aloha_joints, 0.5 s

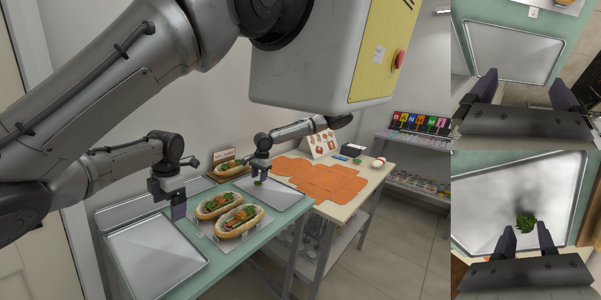R joints 20 46 -65 101 39 -71 -37, 343 -258 52, 0 0 -100, 100 1 0, 40. L joints 10 56 -57 131 36 -85 -26, 254 245 162, 0 -1 -100, -100 0 0, 94. Torso joints 605. Camera -201 462 514, 69 -63 -35, -66 -75 4
[0.170, 0.969, -0.987, 2.284, 0.637, -1.489, -0.450, 1.00, 0.352, 0.810, -1.135, 1.771, 0.688, -1.231, -0.650, 0.42, 0.605]

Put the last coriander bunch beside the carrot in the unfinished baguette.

[0.170, 0.969, -0.987, 2.284, 0.637, -1.489, -0.450, 1.00, 0.335, 0.769, -1.149, 1.673, 0.666, -1.166, -0.678, 0.42, 0.605]
